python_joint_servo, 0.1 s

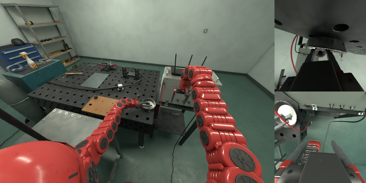R joints 19 34 -13 3 5 -37 9, 718 -159 214, 0 0 -100, 0 -100 0, 80. L joints 46 18 -21 5 38 -20 112, 775 74 49, 54 -70 -47, 69 68 -23, 39. Torso joints 716. Camera 168 22 742, 73 19 -65, 25 -97 0
right.servo_j([0.332, 0.586, -0.230, 0.055, 0.091, -0.650, 0.155])
right.gripper.move(0.080)
left.servo_j([0.807, 0.308, -0.366, 0.089, 0.670, -0.345, 1.956])
left.gripper.move(0.039)
torso.move(0.716)

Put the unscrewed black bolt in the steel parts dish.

left.servo_j([0.804, 0.308, -0.363, 0.089, 0.674, -0.346, 1.953])
left.gripper.move(0.030)
